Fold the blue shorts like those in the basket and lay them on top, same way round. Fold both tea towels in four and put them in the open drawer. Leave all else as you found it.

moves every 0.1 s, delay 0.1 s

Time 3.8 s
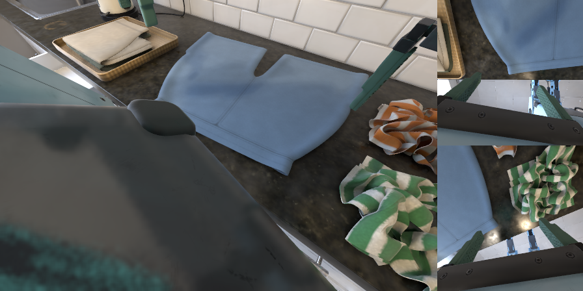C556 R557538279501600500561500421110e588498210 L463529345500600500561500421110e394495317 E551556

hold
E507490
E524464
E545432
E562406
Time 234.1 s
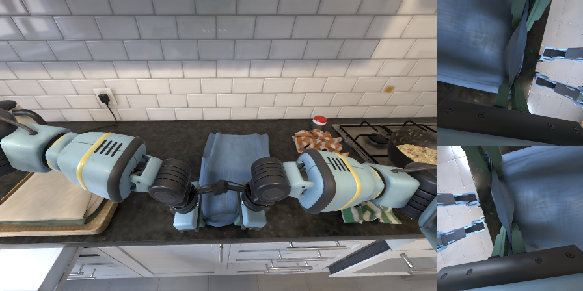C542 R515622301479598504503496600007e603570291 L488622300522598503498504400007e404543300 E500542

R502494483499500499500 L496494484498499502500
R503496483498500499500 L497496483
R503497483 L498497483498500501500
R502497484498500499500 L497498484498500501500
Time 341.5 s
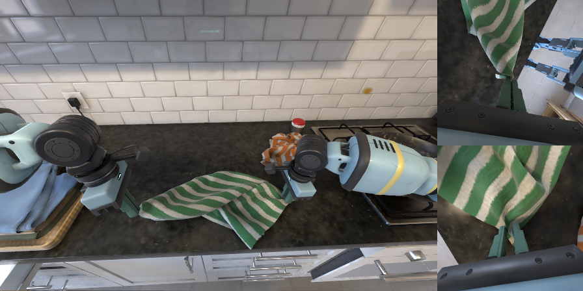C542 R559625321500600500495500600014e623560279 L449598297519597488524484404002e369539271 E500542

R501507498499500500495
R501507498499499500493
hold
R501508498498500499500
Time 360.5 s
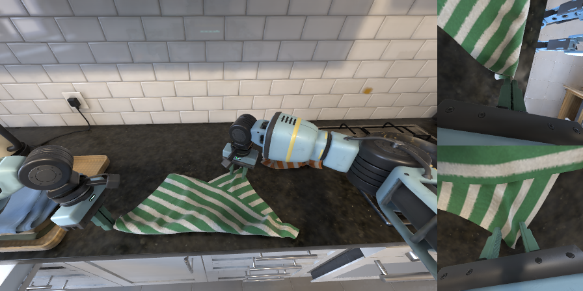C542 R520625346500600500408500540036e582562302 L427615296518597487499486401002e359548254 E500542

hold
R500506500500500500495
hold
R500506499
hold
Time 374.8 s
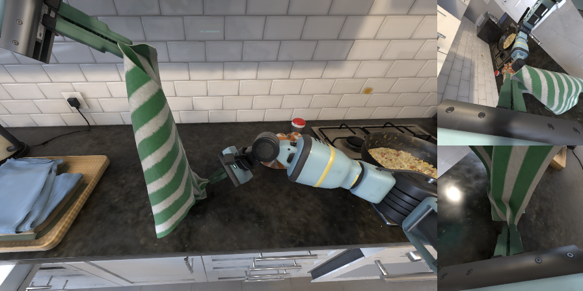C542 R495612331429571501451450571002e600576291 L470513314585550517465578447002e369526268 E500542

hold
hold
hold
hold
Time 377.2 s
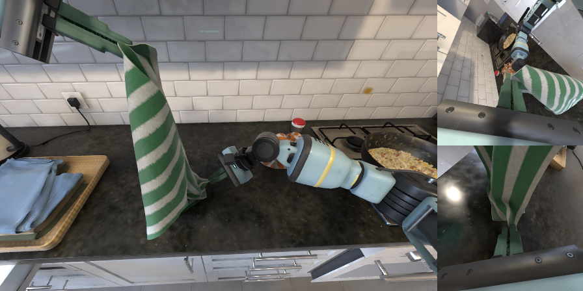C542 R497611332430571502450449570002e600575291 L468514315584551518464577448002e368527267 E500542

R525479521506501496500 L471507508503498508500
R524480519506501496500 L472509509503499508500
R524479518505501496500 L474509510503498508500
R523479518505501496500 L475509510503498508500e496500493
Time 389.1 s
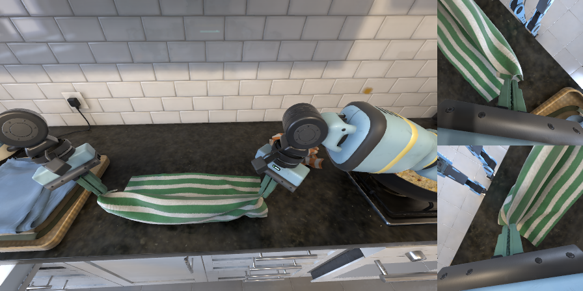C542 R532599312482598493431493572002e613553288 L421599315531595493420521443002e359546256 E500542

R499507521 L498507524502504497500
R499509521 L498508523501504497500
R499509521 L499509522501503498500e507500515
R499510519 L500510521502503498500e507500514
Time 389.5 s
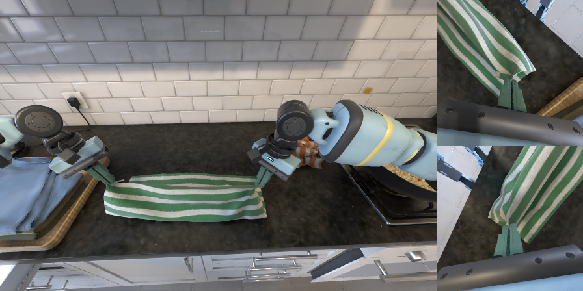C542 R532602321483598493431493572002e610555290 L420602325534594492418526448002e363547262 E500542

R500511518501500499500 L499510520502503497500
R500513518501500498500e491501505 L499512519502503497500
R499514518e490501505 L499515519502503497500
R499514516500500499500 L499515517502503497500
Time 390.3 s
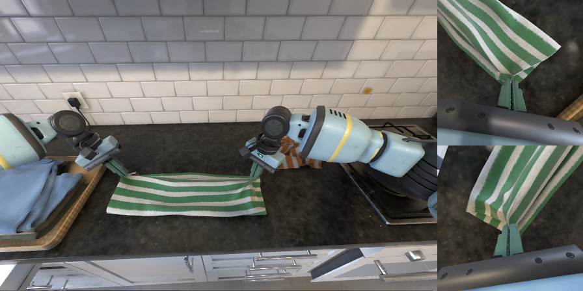C542 R532614335487599493431496572002e602559295 L420614339542591493417535457002e369552273 E500542

R500512507500500499500 L499512509502502498500
R500513506501500498500 L500513507
R500512505 L500512505501502499500
R500507502 L500507503
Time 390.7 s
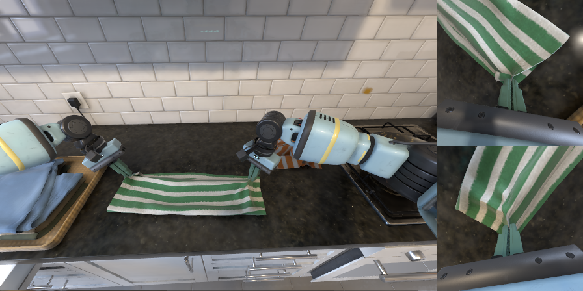C542 R532620338489599494430497572002e599561296 L419620343543590493416537460002e371555275 E500542

hold
R500500500 L500500500
hold
hold
L500500500500500499500
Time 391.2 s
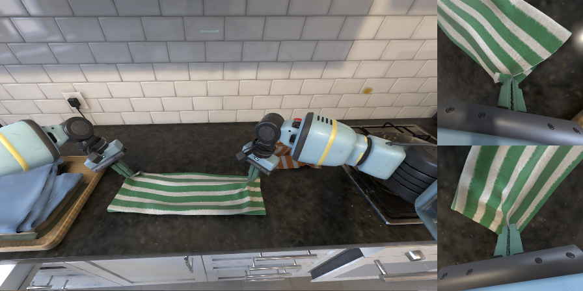C542 R532620338489599494430497572002e599562296 L420620343543590493416538460002e371555275 E500542

hold
R500498502 L499498501
R501495505499500499500 L499495503
R501494506 L499494504
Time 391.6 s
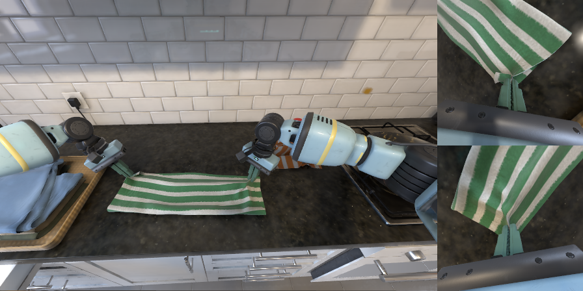C542 R532620339489599494430497572002e599561296 L419620343544589493417538460002e371555275 E500542

R501496506 L499496504
R501499505 L499499504
R501502504499500499500 L500502503
R501505504 L500505502
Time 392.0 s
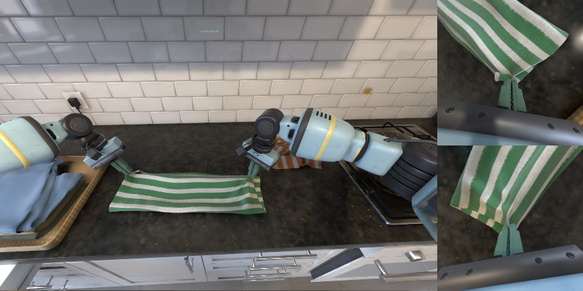C542 R532618341490599493430498572002e597561297 L419618345544589493417538461002e372555276 E500542

R500508503500500499500 L500508502
R500507502 L500507502
R500504500500499499500 L500504501
hold
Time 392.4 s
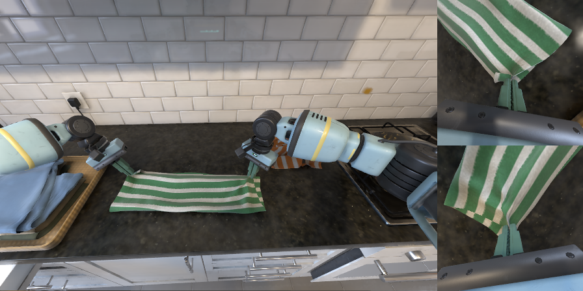C542 R532621342491599493430499572002e596562297 L419621346544589493417538460002e373556277 E500542

hold
hold
hold
R500500500500500500510 L500500500500500500510
R500500500500500500508 L500500500500500500508
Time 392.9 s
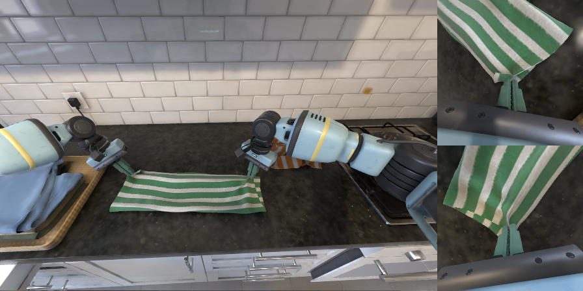C542 R532621342492599492430499571006e596562297 L419621346544589493417538460007e373556277 E500542

hold
hold
R501500500500500500511 L500500500500500500509
hold
L500500499
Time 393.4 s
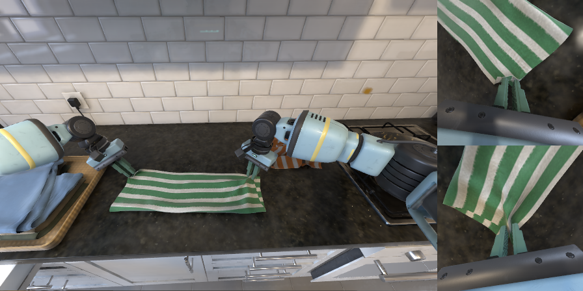C542 R532621342492599492430499571021e596562297 L419621346544589493417538460018e373556277 E500542

hold
R500500500500500500511 L499500500500500500509
L500500500
hold
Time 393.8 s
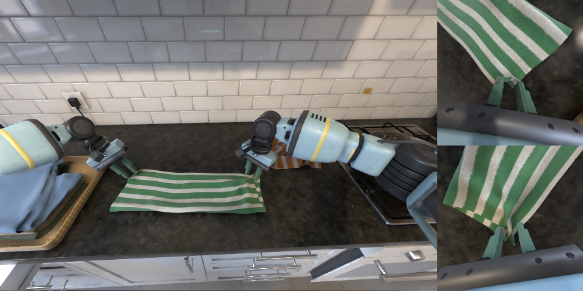C542 R532621342492599492430499571032e596562297 L419621346544589493417538460027e373556277 E500542

hold
R500496500500501500503 L498496500500500500503
R500489500 L494489500
R500481500500500500503 L492481500500500500503e496489497
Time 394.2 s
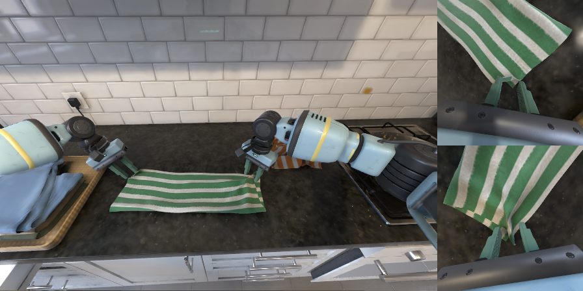C542 R532620342491599493430499572035e596561297 L418620345544589493417538460030e372556276 E500542

R500476500e501486502 L491476500
R499474499500503500504e503484501 L495474500501501501505
R497474496501510501500 L502475500503501504500
R494478491501514502503 L510477499503502506506
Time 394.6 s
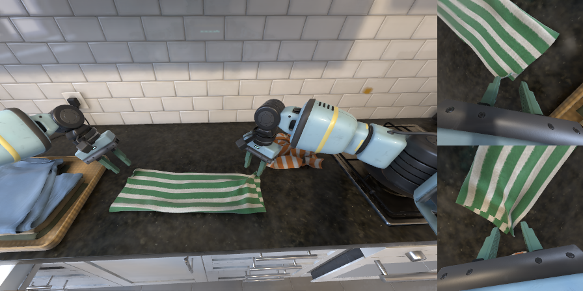C542 R532609341491599493433499574042e598555297 L416609345543590494416538462038e371550275 E500542

R490476487502516502500 L518476500504502506500
R488477482502516502504 L526477499504502506505
R485478477501515502500 L532477498503502507500
R488482481500512501500 L527482499502501505500
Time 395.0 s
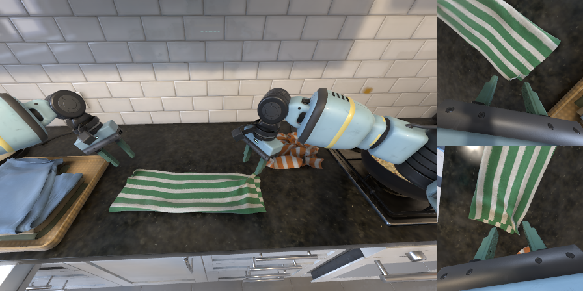C542 R527599335487599499452494588049e601551296 L425599345534594498411532466049e373545277 E500542

R495491491 L514492500
L503499500500500500500
R499501500500500500500
hold
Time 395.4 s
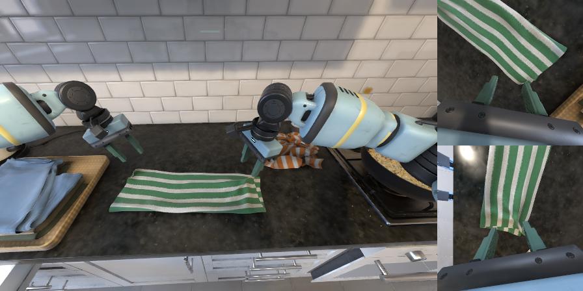C542 R525596331486599500460494591049e601550296 L430596344531595500410529467049e374544278 E500542

R500500500
B500500504
B499499515
B499498530
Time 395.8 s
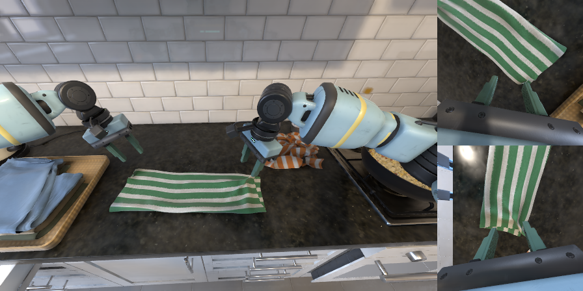C542 R525596331486599500460494591049e600550297 L430596344531595500410529467049e373544277 E500542

B498498545
B497497557
B497496565
B497496569
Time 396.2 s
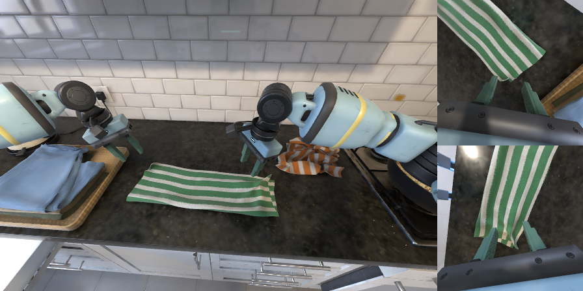C542 R525596331486599500460494591049e599550299 L430596344531595499410529467049e372544275 E500542

B497496569
B497496566
B498497558
L500500500 B498498547
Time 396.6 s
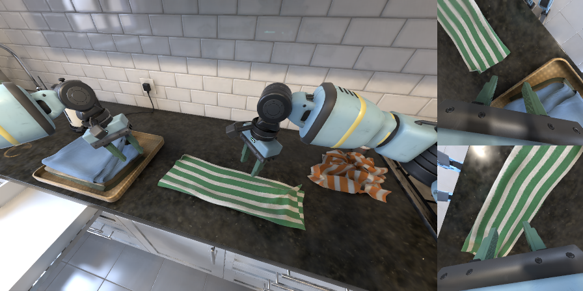C542 R525596331486599500460494591049e599550298 L430596344531595500410529467049e373544276 E500542

B499499532
B499499516
hold
hold
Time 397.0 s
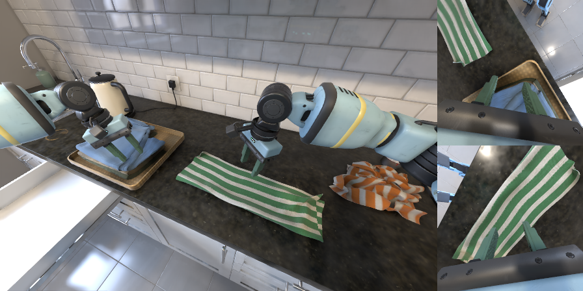C542 R525596331487599500460494591049e601550296 L430596344531595500410529467049e374544278 E500542

hold
hold
R500500501500500500503 L501500500500499500503
R502500503500498499500 L510500497498492501500
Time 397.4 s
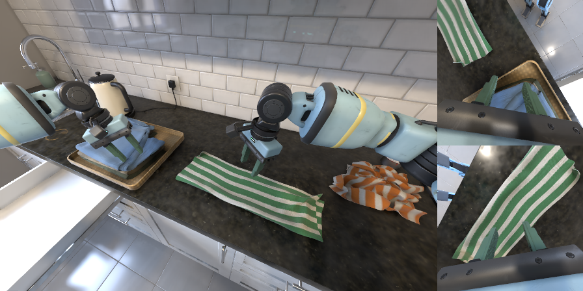C542 R525596331486599500460494591049e600550296 L430596344531595500410529467049e374544278 E500542

R505500507501495499503 L520500495496486503500
R506501508501494499500 L524500494495483504500
R506501509501494498500 L525500494495482503503
R505501508501494498500 L524500494495482503500
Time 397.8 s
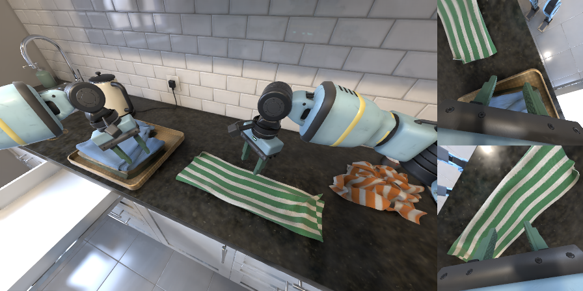C542 R527596334488599500453494588053e600550297 L438596342527596500418523447055e377543282 E500542

R504501508501495499504 L523500494495482503500
R504501507501495499500 L523500494495482504500e512491511
R505502507501494498500 L524500494495482504504
R504502507501494498500 L524499493495482503500
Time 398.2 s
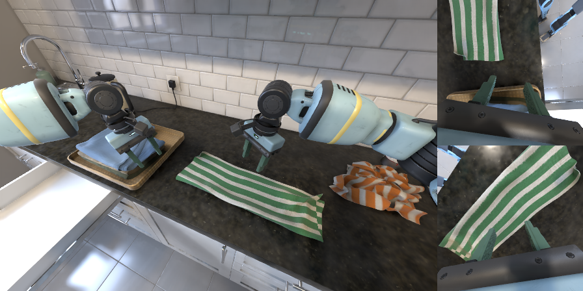C542 R529596337490600501446494584057e599550297 L449596339522598500435514426059e382540286 E500542

R503501507501494499505 L524500493495481503500
R503501507501495499500 L523500494495482503500
R504502506501495498500 L523500494495482503505
R503503505501494498500 L524500493495482503500
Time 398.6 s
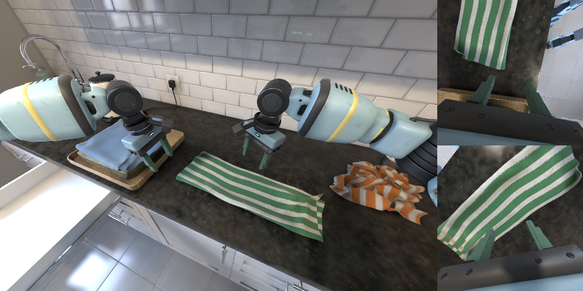C542 R531597340492600501439494579062e598550297 L459596336517598498457506410064e389538291 E500542

R502502505501494499504 L524500493495482503500e519492511
R502502504501495499500 L524500493495482503500
R502502503501495498500 L523500493495482503503
R501504503500495499500 L523501494497482503500
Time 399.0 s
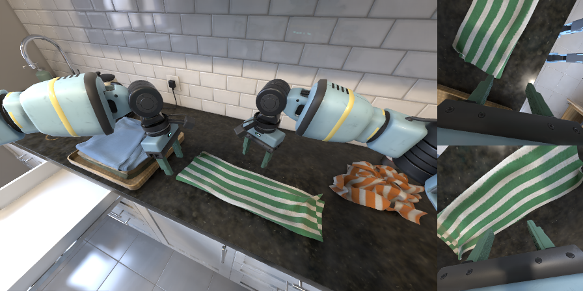C542 R532598342495600502432495574066e597550298 L469596334513599495483497401067e398536296 E500542

R500503503500495500500 L524501495499482502500
R500503502500495500500 L524502494500482501500
R500503502499494499503 L524503494500482501500e517494507
R500504502499494499500 L524503494500482501500e519493507
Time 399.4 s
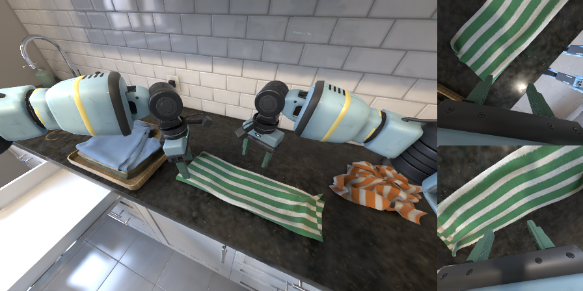C542 R532599343495600501427496568067e596551298 L480597331512599496511495401067e405534300 E500542

R500505502499495500500 L524505494500483501503
R500505503499495500500 L524505495500483501500
R500505502499495500500 L523507494500482501500
R500505502500495500500 L523507494500482502500
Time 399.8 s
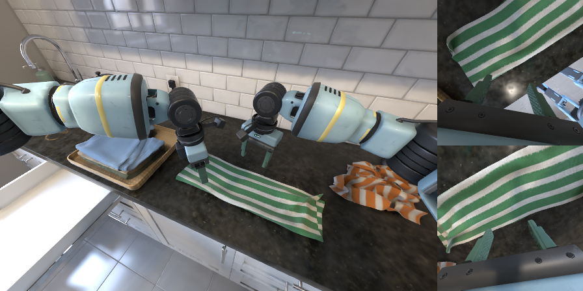C542 R532601344496600499421498562069e595551299 L490598328510599499536496407070e414532302 E500542

R500506502500495500503 L523507494500482502500
R500507502499495500500 L524508494500482501500e525498505
R499507501499495500500 L524509494500482501503e525497504
R499506501499495499500 L523509494500482501500
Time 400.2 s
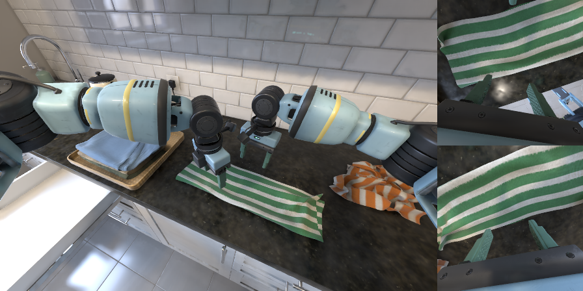C542 R532604345496600498417498555072e594553299 L500602325508600502560497420072e425532305 E500542

R500507501499495499500 L523509494500482501500
R500507502500495500500 L523509494501483501500
R499508502500495500503 L523510494501483501500
R499508501499495500500 L523511494500482501500
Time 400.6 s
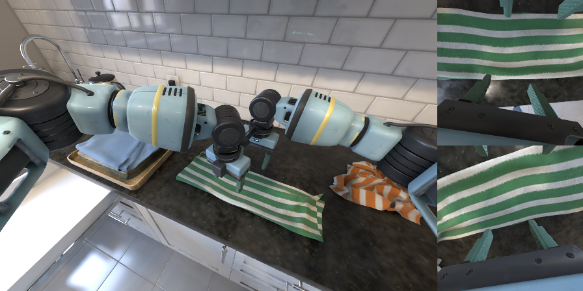C542 R532607345497600497413499549074e593554299 L511606323505600504579499439073e436533306 E500542

R499507501499496500500 L522510494500483501500
R499504500499497500500 L514506496500490501500
hold
L499500500500499500500
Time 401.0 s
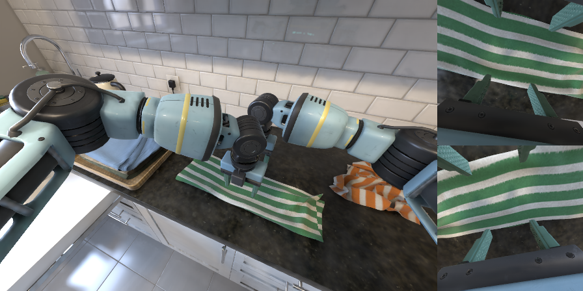C542 R531609346498600495410500544075e592555300 L518609321502600505590500456073e443534306 E500542

hold
hold
hold
hold
R500512498e501502499 L501512497e503503500
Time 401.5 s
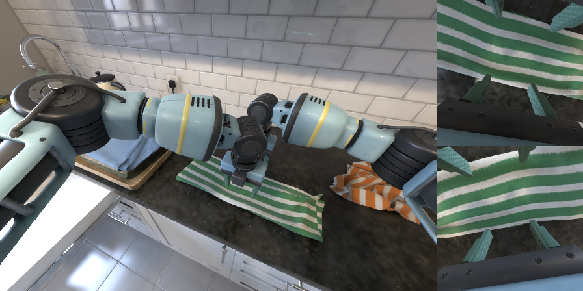C542 R531609346498600495410500544075e592555300 L518609321502600505590500456073e443534306 E500542

R500523497501500500500 L503523495500501500500e506509501
R501525497 L503525495e506512501
R501520498 L502520496
R500515499 L501515498
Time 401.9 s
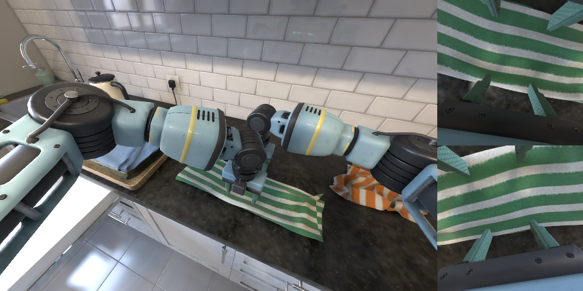C542 R531619345498600496410500544075e592559299 L519619319502600505590500455073e445539306 E500542

R499514499 L500514499
R500511500 L500511500
R500509500 L500509501
R500507500 L500507500
